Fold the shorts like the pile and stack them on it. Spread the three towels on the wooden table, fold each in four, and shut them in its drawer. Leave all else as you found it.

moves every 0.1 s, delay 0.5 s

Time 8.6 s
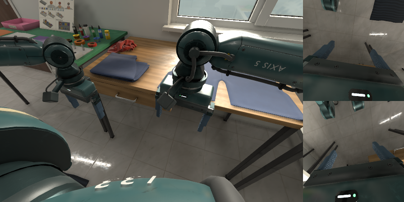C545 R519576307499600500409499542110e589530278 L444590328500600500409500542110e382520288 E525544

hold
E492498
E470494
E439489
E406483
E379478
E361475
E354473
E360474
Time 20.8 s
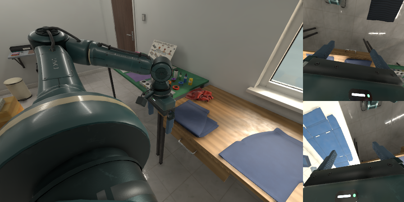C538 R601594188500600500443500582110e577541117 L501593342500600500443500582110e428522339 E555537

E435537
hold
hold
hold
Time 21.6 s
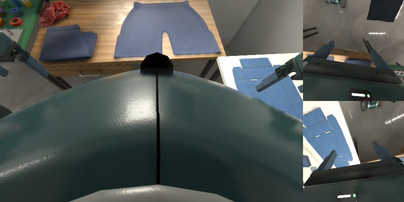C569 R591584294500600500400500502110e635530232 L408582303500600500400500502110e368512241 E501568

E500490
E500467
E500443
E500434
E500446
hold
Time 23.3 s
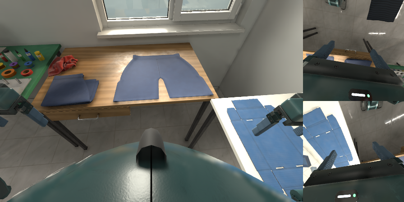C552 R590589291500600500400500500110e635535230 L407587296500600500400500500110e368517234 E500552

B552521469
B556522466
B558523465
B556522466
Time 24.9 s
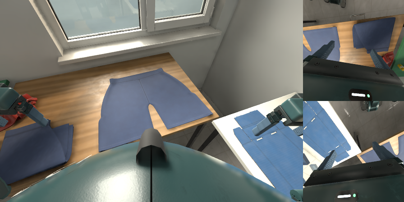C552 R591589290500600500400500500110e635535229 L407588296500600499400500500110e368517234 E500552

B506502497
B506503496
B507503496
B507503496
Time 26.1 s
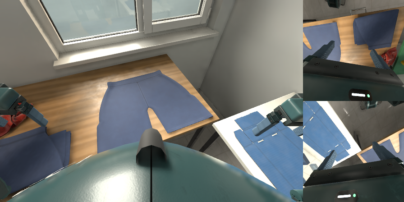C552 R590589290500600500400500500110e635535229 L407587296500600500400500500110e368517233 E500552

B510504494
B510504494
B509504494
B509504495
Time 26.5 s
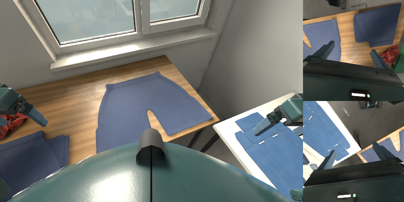C552 R590589290500600500400500500110e635535230 L407587296500600500400500500110e368517233 E500552

B509504495
B509504495
B508503495
B507503495
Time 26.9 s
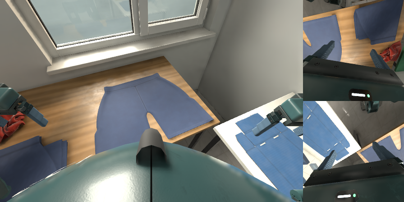C552 R590589290500600500400500500110e635535230 L407587296500600500400500500110e368517233 E500552

B507503496
B506503496
B506502496
B505502497
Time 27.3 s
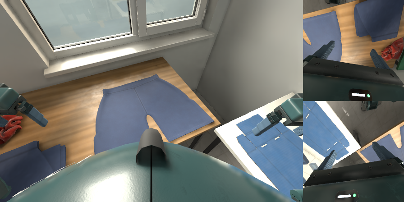C552 R591589290500600500400500500110e635535230 L407587296500600499400500500110e368517234 E500552

B504502498
B503502498
B503501498
hold
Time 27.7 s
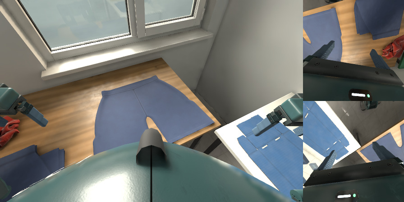C552 R591589290500600500400500500110e635535230 L407587296500600499400500500110e368517233 E500552

hold
hold
hold
hold
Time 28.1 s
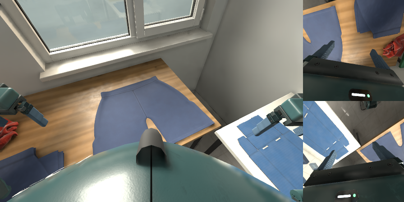C552 R591589290500600500400500500110e635535230 L407587296500600500400500500110e368517234 E500552

hold
hold
hold
hold
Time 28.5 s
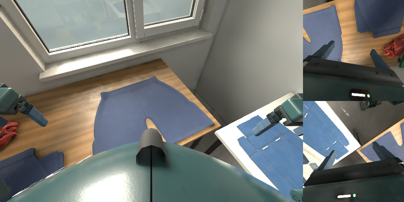C552 R590589291500600500400500500110e635535230 L407587296500600500400500500110e368517234 E500552

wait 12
R496500504500504500500 L500499503500504500500
R491499507500508500497 L500499507500509500496
R487498511500512500500 L500499510500513500500
R485498512500514500500 L500498512500515500497
R483499512500515500500 L501498512500516500500
R482499512500515500496 L501498512500516500500e497556516
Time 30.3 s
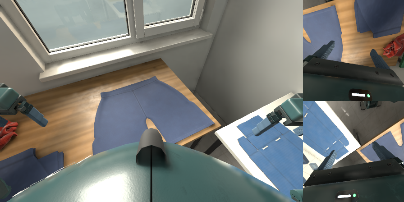C552 R590589291500600500400500501110e635535230 L407587296500600500400500501110e368517234 E500552

R482498512500515500500 L501498512500517500500e502565518
R481498512500515500500 L501498513500517500496e506550520
R481498510500515500500 L502499513500516501500e506528519
R481498509500515500496 L503498513500516501497e504514516
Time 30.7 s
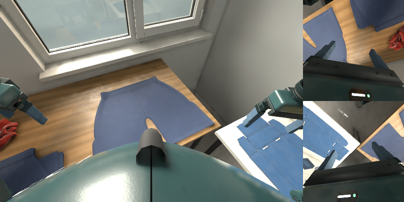C552 R584588295500600500402500520107e635536238 L407586301500600500402500522105e366525238 E500552

R480498509501515500500 L502497513500516500500e504507515
R479498509501515500500 L502498513500517500500e504505514
R479498508500515500500 L503498514500517500500e504503515
R479498507500515500496 L503498514500516500496e504501515
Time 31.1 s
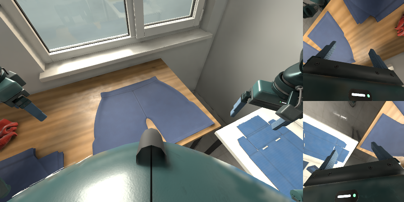C552 R576587300500600500409500542103e634537251 L408586307500600500411501546101e367548245 E500552

R479498506500515500500 L503498514501516500500e503500512
R478498505500515500500 L503498513501516500500e503500511
R478498504500515500500 L503498513500516500500e504498513
R478498504501515500496 L503498514500517500496e504498513
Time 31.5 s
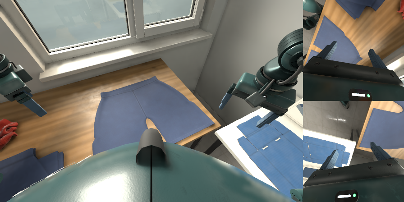C552 R567587304500600500421500562099e631538262 L409585313500600499426500567098e369553253 E500552

R478498504501515500500 L503498515500517500500e503496512
R478498502500515501500 L503498514501516500497e503495511
R478497501500515501500 L503497514501516501500e504495512
R477497501500515500495 L503497515502515504496e505495514
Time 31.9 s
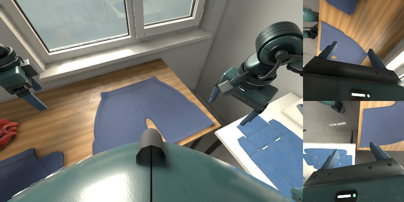C552 R557586307500600500438500578095e625538273 L410584319500600500445500584094e371553259 E500552

R477498500500515500500 L503498516503514506500e505493514
R477498499500516500497 L502498516504514507497e504494511
R477498498500516500500 L502497515505514508500e505497511
R476498497501515500496 L503497516504514508497e506500512
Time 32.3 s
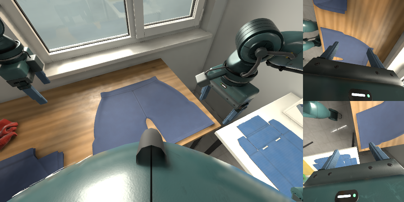C552 R548585308500600500458500591091e619538283 L412583325500600500468500595087e373552264 E500552

R475497497501515500500 L503498517504514507500
R475497497500515501496 L504498516504514507497
R474498497500515501500e477494515 L504497516504514508500
R473498496500515500497 L504497517504514508496
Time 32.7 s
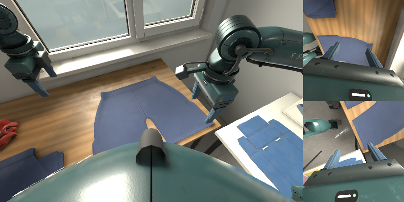C552 R537583308500600500481500598083e611537292 L412581332491599506491493599080e375549270 E500552

R472497495500515500500 L504497518505514508500
R471497495500515500496 L504498517505514508497
R470497495501515501500 L505497517504514508500
R470497494501515501497 L506497518504514507497
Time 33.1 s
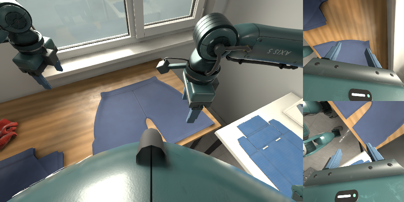C552 R526582306500600500504500600075e602536299 L414580339482597515514488598074e378549276 E500552

R470497494500515500500 L506497518504514507500
R469498493500515500496 L506497517504514508496
R468498493500515500500 L506497518505514508500
R467497493500515500496 L506496518505514508497
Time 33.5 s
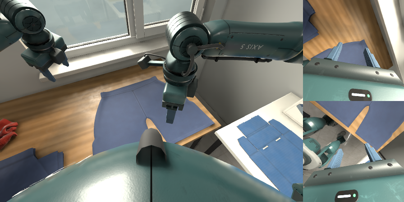C552 R512581304500600500530500595068e587533308 L416579348473593527539485591067e381549281 E500552

R467497492500515501500 L506497518504514507500
R467497491501515501497 L507497518504514507497
R466497490501515500500 L508497518505514508500
R465497490500515500496 L508496518505514508496
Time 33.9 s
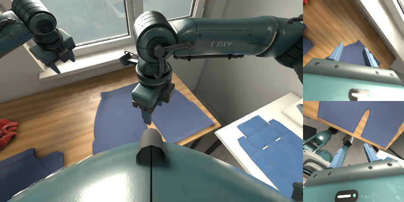C552 R500580301500600500549500587061e576532311 L419578355470588537557485581060e383549283 E500552

R465497490500515501500 L508496519504514508500
R465497489500515501497 L508497519504514507497
R464497488500515501500 L509497519504514507500
R465497488501514500500 L508497518504514507500
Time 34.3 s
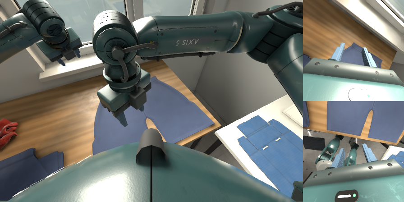C552 R485579298500600500568500574054e560530313 L422576363470582549575488565054e385548285 E500552

R473498491501511500500 L507497514504511506500
R481498493500508501500 L505498509503507504500
R491499496500504501500 L503499505501504502500
R498500499500501500503 L501500501500501501503
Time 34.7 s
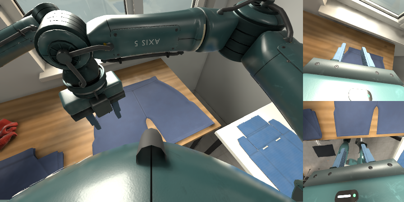C552 R469577293500600500583500556047e544528311 L425575371473575561588494547047e386548287 E500552

hold
R500500500500500500495 L500500500500500500497
hold
hold
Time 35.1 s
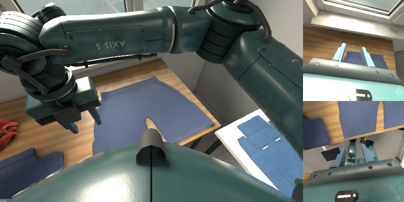C552 R458576289500600500591500542047e532526308 L428574377476570568594500533047e388548289 E500552

hold
E494498
E475493
E446485
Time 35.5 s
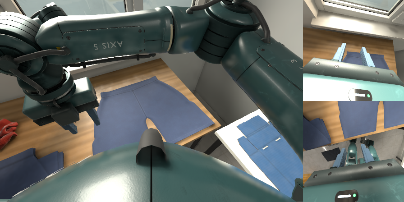C552 R458576289500600500591500542045e531526308 L428574377476570568594500533045e388548289 E500552

E414476
E386467
E364461
E351457
E348456
E354457
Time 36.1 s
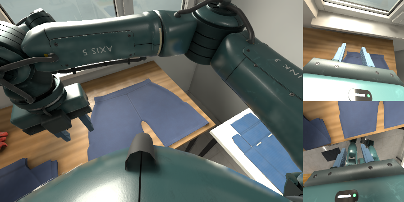C551 R453577284500600500586500550045e524527310 L415574369470570565591500542045e383548278 E495550

E370462
E394469
E425478
hold
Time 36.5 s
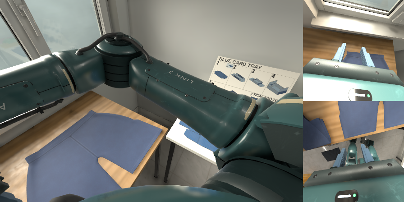C541 R432580250500600500547500588045e478530308 L354578302440570539555500583045e375552207 E463541

hold
hold
hold
hold
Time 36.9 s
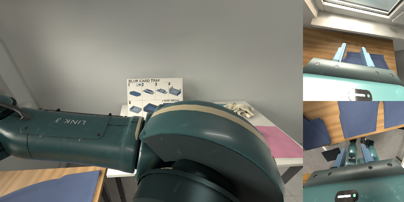C532 R432584206500600500489500599045e437534281 L338582206428570499499500600045e409556139 E429531

hold
hold
E502501
E517504
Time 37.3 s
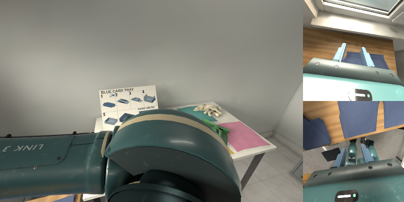C529 R435585196500600500475500597045e430535271 L343583182429570489485500599045e423557126 E421529

E542509
E573514
E603520
E628525
E646528
E656530
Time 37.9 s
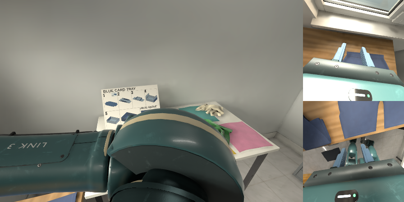C530 R434585198500600500479500598045e432535273 L342582188429570491488500599045e419556129 E423529

E657531
E649529
E634526
E611521
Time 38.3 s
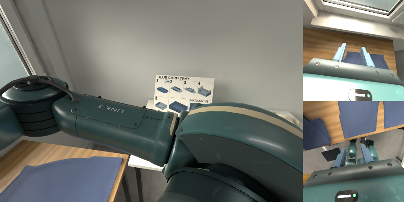C535 R429583231500600500524500597045e459532299 L341580263432570524533500594045e384554176 E449534

E582516
E549510
hold
hold
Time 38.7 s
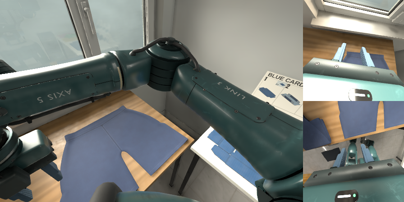C542 R447580277500600500580500560045e514530310 L399577356462570561585500552045e378551261 E488542

hold
hold
hold
hold
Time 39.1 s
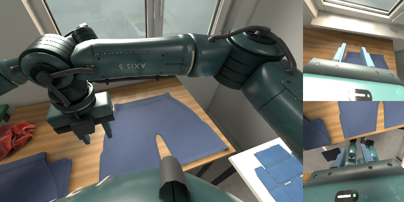C546 R467578293500600500596500530045e541528302 L449576384485570570598500520045e396550302 E508546

hold
L503500501 B500500502
L507500502500501500500 B500500505
L510500503500502500500 B500500508
L513500504500503499500 B500500512
L517500504500503499500 B500500515
L520500505500503500500 B500500517
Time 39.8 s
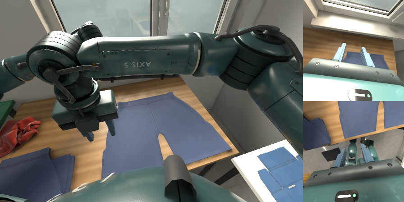C546 R468578293500600500596500528045e542528301 L451576385487570570598500518045e398550304 E509546

L522500505500504500500 B500500519
L524500505500504500500 B500500521
L525500505500504500500 B500500521
L525500505500504500500 B500500521
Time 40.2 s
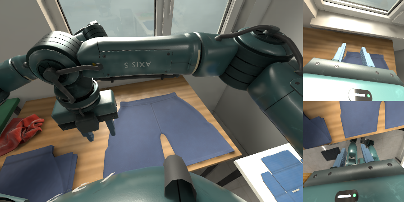C546 R468578293500600500596500528045e543528301 L456576387489570571599500515045e401550306 E509546

L524500504500504500500 B500500520
L522500503501504500500 B500500519
L520500502501504500500 B500500517
L517500502500503500500 B500500515
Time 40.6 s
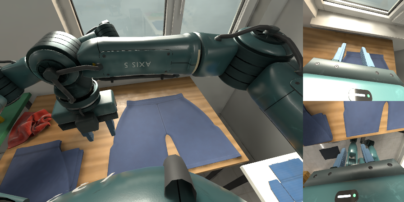C546 R468578293500600500596500528045e543528301 L467576389493570571600500510045e407551311 E509546

L513500502500502500500 B500500512
L510500501500502500500 B500500508
L505500500 B500500504
L502500500
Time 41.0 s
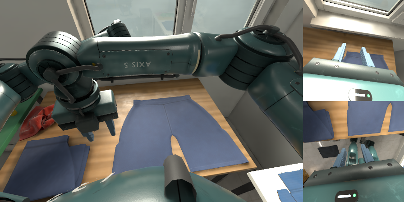C546 R468578293500600500596500528045e543528301 L477576390498570572600500503045e414551314 E509546

hold
hold
hold
R500501500 L500501500
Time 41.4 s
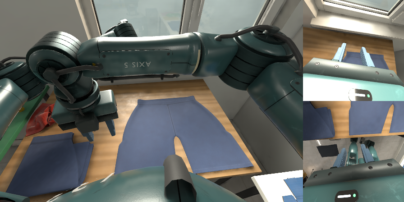C546 R468578293500600500596500528045e542528301 L482576391500570572600500500045e418551315 E509546

R500504500e500504500 L500504500e500504500
R500509500e500509500 L500509500e500509500
R500514500e500515500 L500514500e500515500
R500519500e500519500 L500519500e500519500
R500523500e500521500 L500523500e500521500
R500525500e500522500 L500525500e500523500
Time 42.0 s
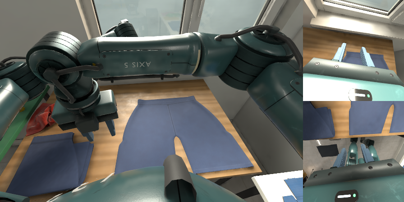C546 R468578293500600500596500528045e542528301 L482576391500570572600500500045e418551315 E509546

R500525500e500524500 L500526500e500524499
R500521500e500521500 L500521500e500521500
R500521500e500520500 L500520500e500520500
R500520500e500520500 L500520500e500520500
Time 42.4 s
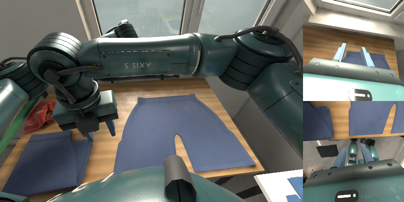C546 R468579293500600500596500528045e542528301 L482576391500570572600500500045e418551315 E509546

R500520500e500520500 L500520500e500520500
R500518500e500520500 L500519500e500519500
R500518500e500519500 L500518500e500518500
R500518500e500518500 L500518500e500518500
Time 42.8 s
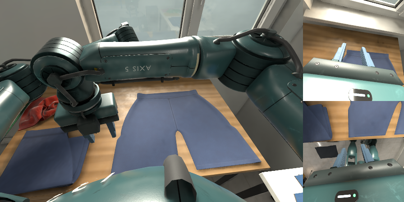C546 R468580293500600500596500528045e542529301 L482578391500570572600500500045e418552315 E509546

R500518500e500518500 L500518500e500518500
R500519500e500518500 L500519500e500519500
R500518500e500518500 L500518500e500519500
R500518500e500518500 L500518500e500519500
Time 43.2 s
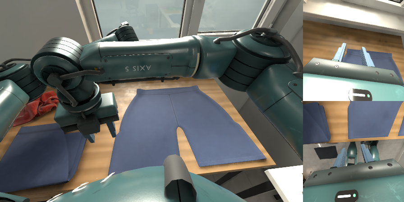C546 R468580293500600500596500528045e542529301 L482578391500570572600500500045e418552315 E509546

R500518500e500519500 L500518500e500518500
R500518500e500519500 L500518500e500518500
R500518500e500518500 L500518500e500518500
R500517500e500517500 L500518500e500518500
